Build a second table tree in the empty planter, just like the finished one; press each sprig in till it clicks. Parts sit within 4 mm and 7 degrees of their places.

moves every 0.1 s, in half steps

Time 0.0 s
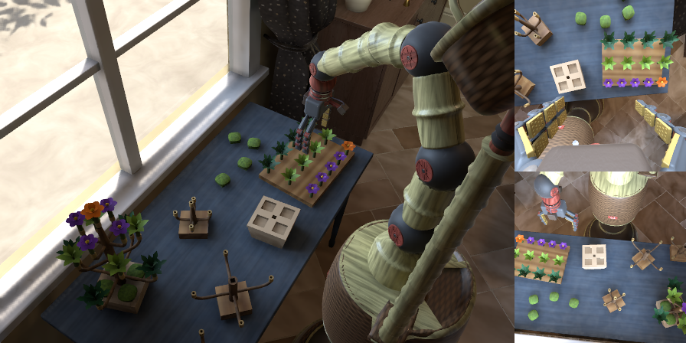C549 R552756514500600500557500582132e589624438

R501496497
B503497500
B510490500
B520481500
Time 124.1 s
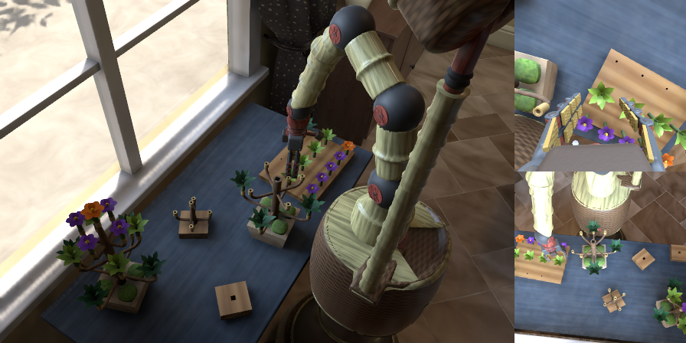C549 R541813536499600500510500599080e563649497

hold
R501498497
hold
hold
R501496497
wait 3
R502512499
R502526499499498498500
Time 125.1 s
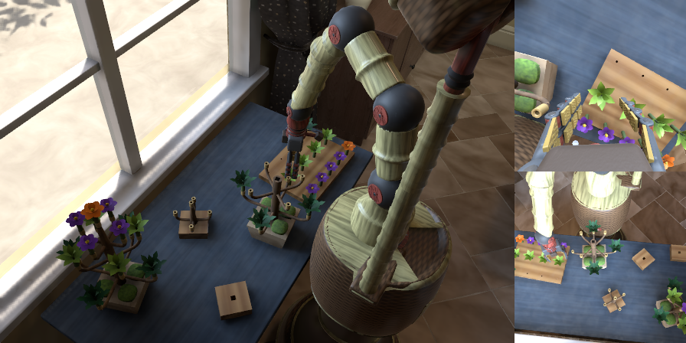C549 R541814536499600500510500599080e563649498

R504542498
R503548501
R504542498
R501528497
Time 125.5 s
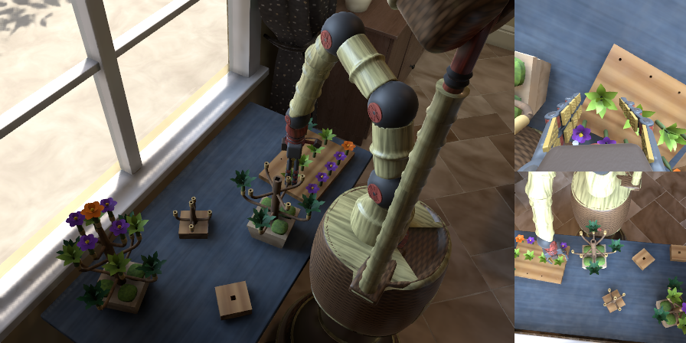C549 R541824536500600499510501600080e560656503

R501510497
hold
hold
R501496497502500499462
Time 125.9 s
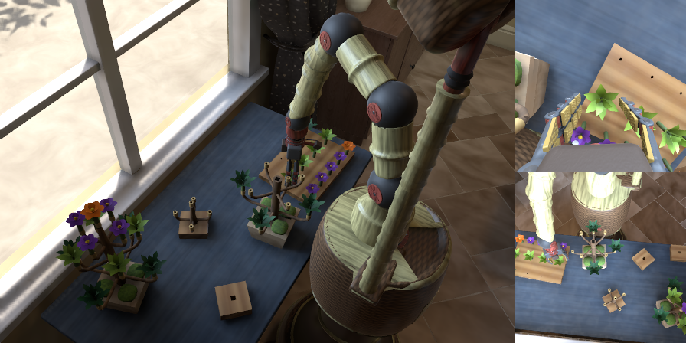C549 R541825536500600500510500600080e560658504

hold
R499496498500500500500
hold
hold
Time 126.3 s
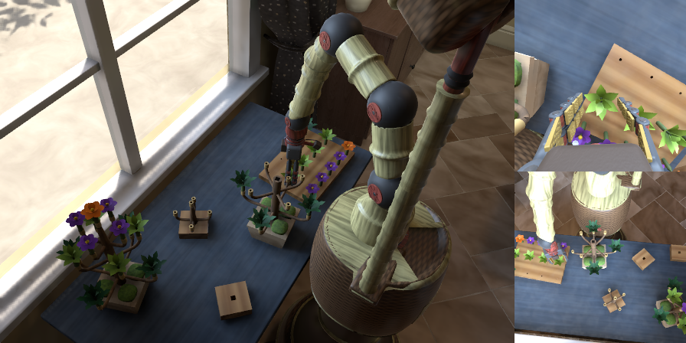C549 R541825536500600500510500600068e559657504

hold
hold
hold
hold
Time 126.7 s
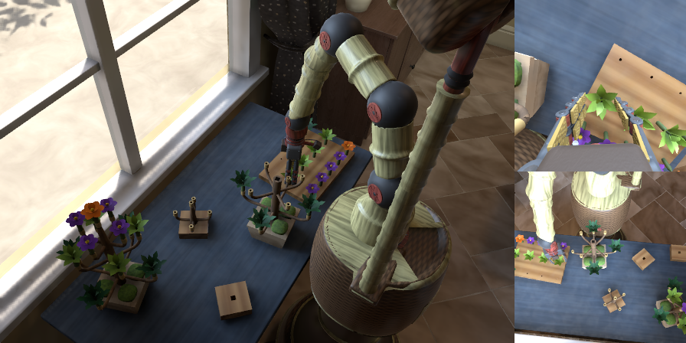C549 R541825536500600500510500600057e559657504

hold
hold
hold
hold
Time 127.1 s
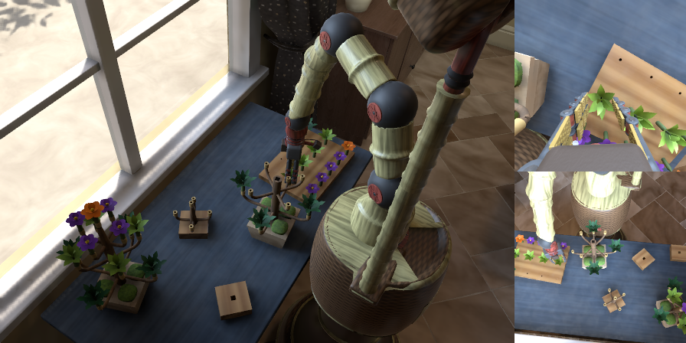C549 R541824536500600500510500600047e559657504

hold
hold
hold
R501490497
R501480497
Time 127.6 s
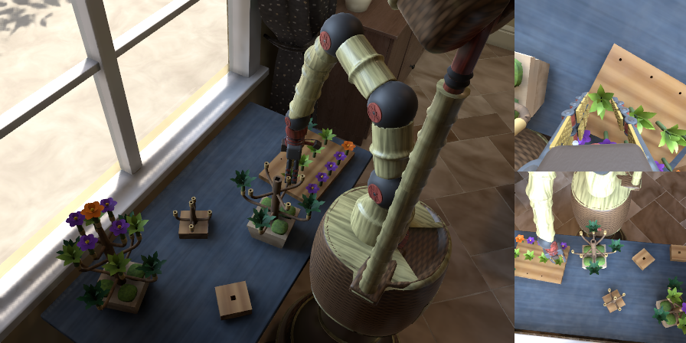C549 R541824536500600500510500600046e560657504

R502462499
R499446498
R489418496
R478398491500498500500
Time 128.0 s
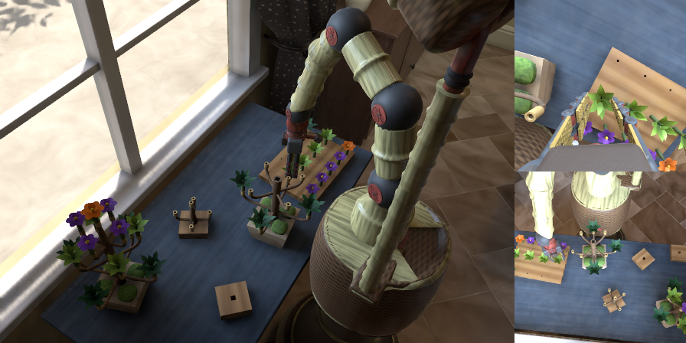C549 R540814536500600500510500600046e563649497

R464390486500494500500
R453392481499494498500
R443398479497494499500
R439400474497492499500
